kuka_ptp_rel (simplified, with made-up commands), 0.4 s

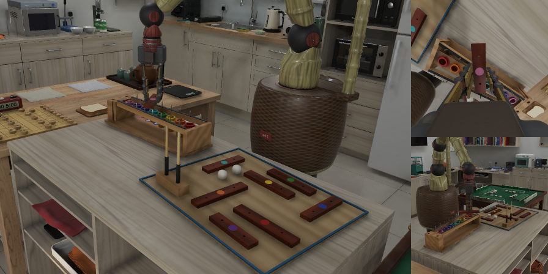R joints 22 19 29 84 1 47 -65, 593 -219 194, 0 1 -100, 68 -73 -1, 33. Torso joints 266. Base. Camera 1350 944 607, -61 -70 -38, -76 64 5

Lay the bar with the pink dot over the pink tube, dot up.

PTP_REL {A1 8.18, A2 3.12, A3 -2.01, A4 -4.33, A5 0.01, A6 3.20, A7 4.48}
GRIP(0.5)
